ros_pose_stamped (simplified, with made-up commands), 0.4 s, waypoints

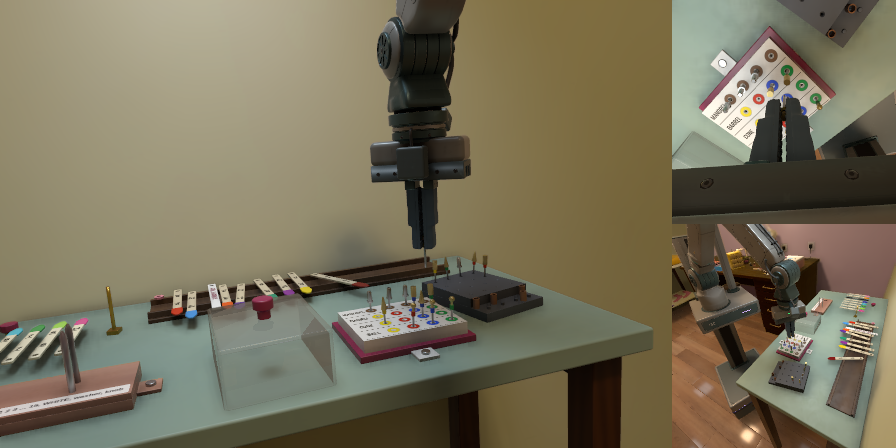R 568 167 113, 0 0 -100, -27 -96 0, 3. Camera -25 176 232, 97 16 -16, 15 -99 -8
pose: {position: {x: 0.5682, y: 0.1667, z: 0.1129}, orientation: {x: -0.991, y: 0.137, z: -0.002, w: 0.000}}
gripper: {position: 0.0033}

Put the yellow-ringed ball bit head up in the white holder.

pose: {position: {x: 0.4995, y: 0.2067, z: 0.0914}, orientation: {x: -0.985, y: 0.171, z: 0.001, w: -0.001}}
gripper: {position: 0.0005}
